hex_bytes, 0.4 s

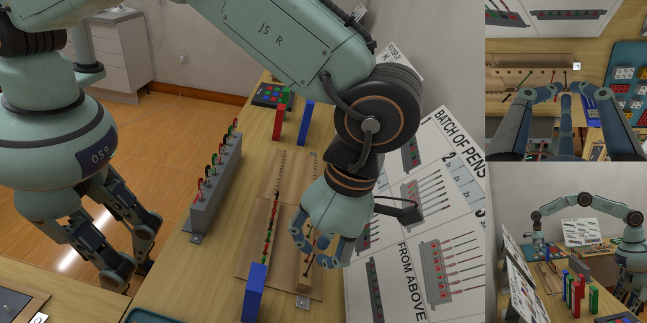R 145 362 237, 0 100 0, -70 0 -71, 14, tips 0 -14 147, 13 8 147, -13 7 147. Base. Camera 1270, 4 62 78, 100 -6 0

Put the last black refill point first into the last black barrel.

806802896800800800E6D800800800800800800800800800800800800
